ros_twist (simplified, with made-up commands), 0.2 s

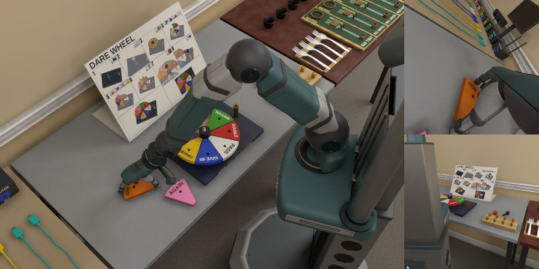R 561 171 13, 1 -10 -99, 90 43 -4, 71, tips 15 -12 123, 15 105 124, 6 43 74. Base. Camera 154 829 1224, 18 -59 -78, -96 -29 -1

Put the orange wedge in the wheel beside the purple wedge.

twist: {linear: {x: 0.001, y: -0.004, z: 0.000}, angular: {x: -0.01, y: -0.01, z: -0.05}}
gripper: {position: 0.064}
thumb: {thumb_x: 0.000, thumb_y: 0.051, thumb_z: 0.005}
index: {index_x: 0.000, index_y: -0.021, index_z: 0.005}
middle: {middle_x: 0.000, middle_y: 0.000, middle_z: 0.000}
cmd_vel: {linear: {x: 0.000, y: 0.000}, angular: {z: 0.00}}
